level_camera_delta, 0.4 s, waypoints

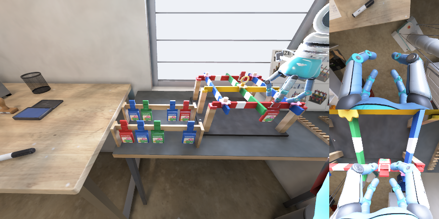R 391 210 342, -2 100 -1, 70 0 -71, 41, tips 0 -27 123, 27 0 123, 0 27 123, -27 0 123. L -393 58 10, 0 100 0, 82 0 58, 48, tips 0 31 123, 31 0 123, 0 -31 123, -31 0 123. Base. Head -32 38. Camera 1140, 0 62 79, 100 0 0

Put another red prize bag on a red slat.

R447467509500500500507t500496500i504500500m500504500r495500500 L500500500501501500499t500500500i500500501m500500500r500500500 B500500500
